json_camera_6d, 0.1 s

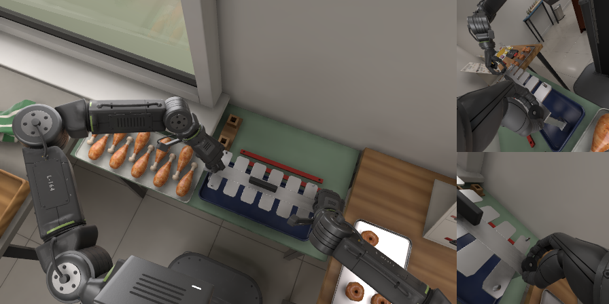R 240 147 918, 1 36 93, 38 -86 33, 22, tips 11 22 104, 20 57 105, 5 57 105, -8 35 47, -18 35 43. L -52 33 967, 1 33 94, -80 -57 21, 22, tips 13 -22 104, 20 -56 105, 5 -57 105, -8 -36 47, -18 -35 43. Base. Camera 1839, -2 -35 -93
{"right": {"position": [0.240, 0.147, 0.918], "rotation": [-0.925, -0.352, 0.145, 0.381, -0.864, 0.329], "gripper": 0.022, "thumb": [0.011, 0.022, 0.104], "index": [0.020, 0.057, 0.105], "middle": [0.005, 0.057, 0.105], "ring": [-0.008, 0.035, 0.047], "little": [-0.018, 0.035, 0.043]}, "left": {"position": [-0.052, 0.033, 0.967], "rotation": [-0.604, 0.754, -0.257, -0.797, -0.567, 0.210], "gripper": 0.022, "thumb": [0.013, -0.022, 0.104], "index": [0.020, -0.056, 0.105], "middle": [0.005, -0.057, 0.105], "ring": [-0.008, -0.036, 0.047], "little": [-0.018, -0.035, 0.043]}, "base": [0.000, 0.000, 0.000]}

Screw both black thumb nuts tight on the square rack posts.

{"right": {"position": [0.236, 0.144, 0.918], "rotation": [-0.707, -0.661, 0.252, 0.707, -0.661, 0.251], "gripper": 0.007, "thumb": [0.015, 0.040, 0.098], "index": [0.019, 0.049, 0.103], "middle": [0.005, 0.049, 0.102], "ring": [-0.009, 0.036, 0.047], "little": [-0.018, 0.035, 0.043]}, "left": {"position": [-0.050, 0.034, 0.966], "rotation": [-0.948, 0.306, -0.091, -0.318, -0.885, 0.340], "gripper": 0.006, "thumb": [0.013, -0.039, 0.099], "index": [0.019, -0.048, 0.103], "middle": [0.005, -0.049, 0.102], "ring": [-0.008, -0.036, 0.047], "little": [-0.018, -0.034, 0.044]}, "base": [0.000, 0.000, 0.000]}
